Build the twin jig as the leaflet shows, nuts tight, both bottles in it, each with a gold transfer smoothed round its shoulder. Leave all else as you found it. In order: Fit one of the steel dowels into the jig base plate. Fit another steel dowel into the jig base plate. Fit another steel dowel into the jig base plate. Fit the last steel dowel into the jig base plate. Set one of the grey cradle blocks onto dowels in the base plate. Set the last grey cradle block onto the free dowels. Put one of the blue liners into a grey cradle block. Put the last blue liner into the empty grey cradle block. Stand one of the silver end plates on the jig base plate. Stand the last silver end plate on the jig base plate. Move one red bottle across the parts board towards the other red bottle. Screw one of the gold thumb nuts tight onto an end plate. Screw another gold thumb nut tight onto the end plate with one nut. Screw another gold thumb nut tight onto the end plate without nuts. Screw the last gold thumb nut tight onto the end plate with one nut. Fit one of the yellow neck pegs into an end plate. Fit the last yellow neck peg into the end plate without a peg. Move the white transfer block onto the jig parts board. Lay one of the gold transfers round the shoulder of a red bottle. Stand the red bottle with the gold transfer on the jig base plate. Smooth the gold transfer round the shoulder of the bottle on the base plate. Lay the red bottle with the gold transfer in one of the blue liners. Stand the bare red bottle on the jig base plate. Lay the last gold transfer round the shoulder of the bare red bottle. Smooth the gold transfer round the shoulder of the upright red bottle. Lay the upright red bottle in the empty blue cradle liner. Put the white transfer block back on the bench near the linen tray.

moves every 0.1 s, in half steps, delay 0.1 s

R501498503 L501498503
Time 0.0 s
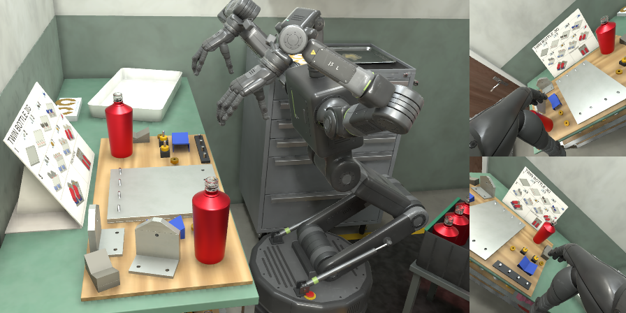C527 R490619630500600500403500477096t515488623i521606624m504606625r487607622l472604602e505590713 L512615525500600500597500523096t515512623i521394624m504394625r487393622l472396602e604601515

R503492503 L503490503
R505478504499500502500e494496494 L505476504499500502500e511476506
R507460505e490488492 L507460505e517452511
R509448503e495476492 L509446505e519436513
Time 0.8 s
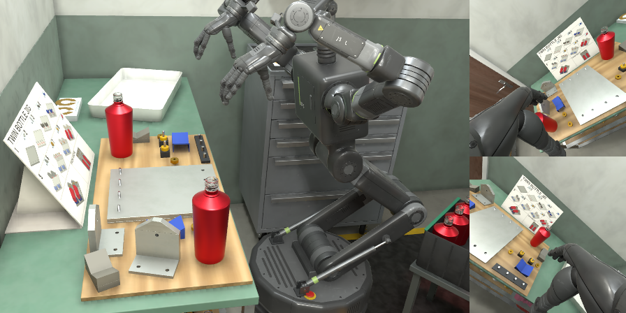C527 R491604631499600500403499477096t515488623i521606624m504606625r487607622l472604602e505581711 L513599525499600500597501523096t515512623i521394624m504394625r487393622l472396602e608582520

R499460502e505468498 L501460503e508448507
R499458502e507466498 L501458503e508448507
R499462502e507466498 L501462503e506450506
R499464502e505468498 L499462502e504452506
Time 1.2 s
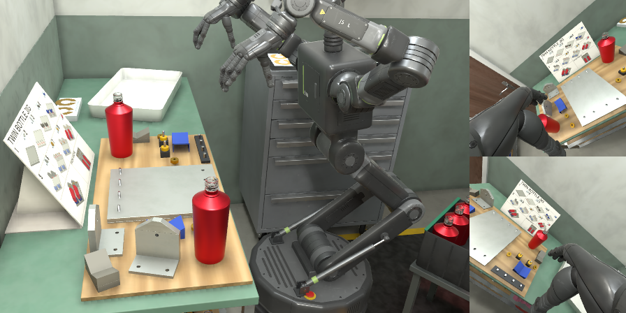C527 R491596630499600500403499477096t515488623i521606624m504606625r487607622l472604602e507574711 L513591525499600500597500523096t515512623i521394624m504394625r487393622l472396602e610571521

R499462502e503470497 L497460503e502452505
R497466503e503472497 L497464503e501454503
R497478503501500498500e500478500 L497478503e502462501
R497492503e497492497 L497492501501500498500
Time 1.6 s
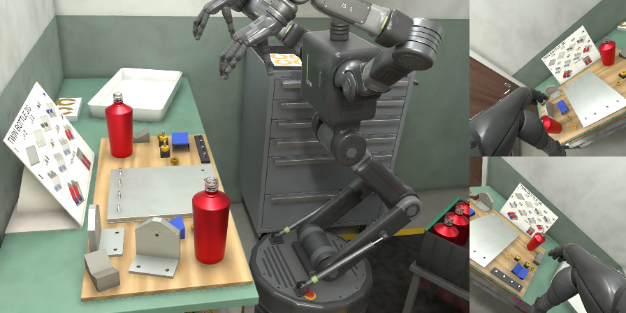C527 R490589630500600500403500477096t515488623i521606624m504606625r487607622l472604602e507569710 L512585525499600500597501523096t515512623i521394624m504394625r487393622l472396602e610562522

R499500502
L499500502500500500500
hold
hold
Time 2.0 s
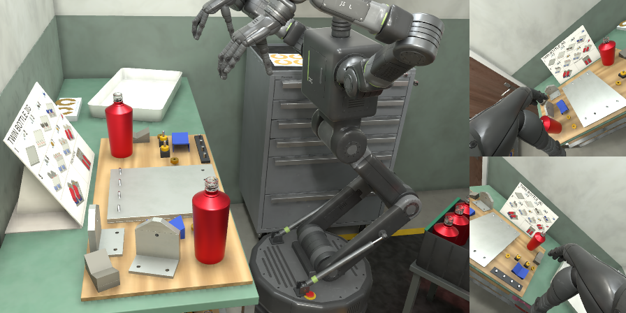C527 R490590630500600501403500477096t515488623i521606624m504606625r487607622l472604602e507569710 L512585525500600500597500523096t515512623i521394624m504394625r487393622l472396602e610561522

B500501500
B503506499
B508515499
B514526498
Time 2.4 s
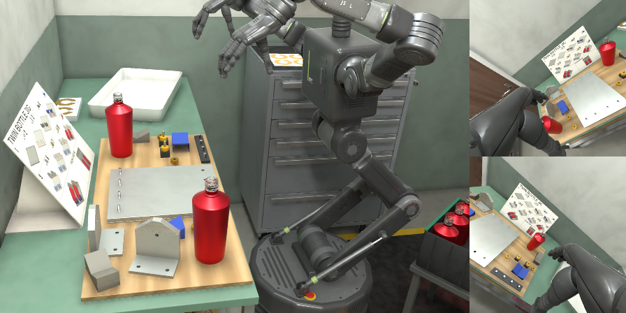C527 R490589629500600500403500477096t515488623i521606624m504606625r487607622l472604602e506569707 L512584524500600500597500523096t515512623i521394624m504394625r487393622l472396602e609561519

B519536497
B524544496
B527550495
B530554495
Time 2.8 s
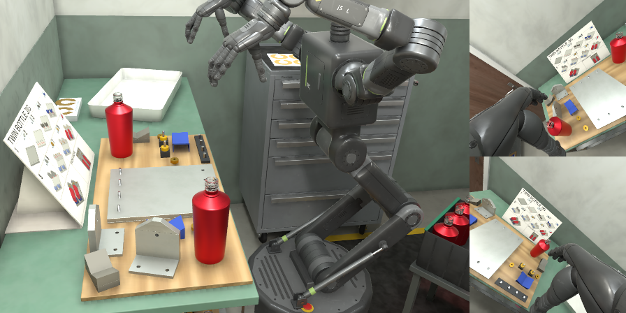C527 R484589609500600500402500478096t515488623i521606624m504606625r487607622l472604602e502569688 L505585503500600500598500522096t515512623i521394624m504394625r487393622l472396602e602561499

B531557495
B531558495
B530557494
B528553495
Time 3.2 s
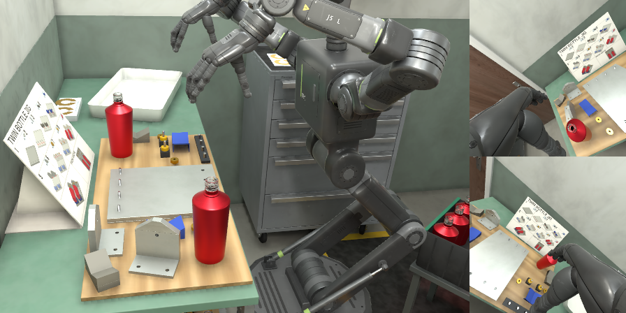C527 R476589583500600501402500480096t515488623i521606624m504606625r487607622l472604602e495569663 L495585477500600500598500520096t515512623i521394624m504394625r487393622l472396602e592561472

B526549495
B523542496
B519534497
B513525498
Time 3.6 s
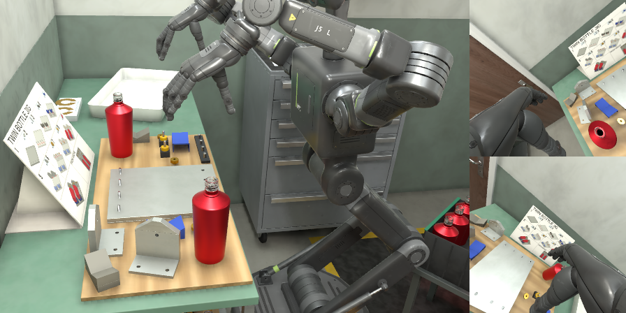C527 R469589564500600501402500481096t515488623i521606624m504606625r487607622l472604602e490569644 L487585458500600500598500519096t515512623i521394624m504394625r487393622l472396602e585561451

B507514499
hold
hold
hold
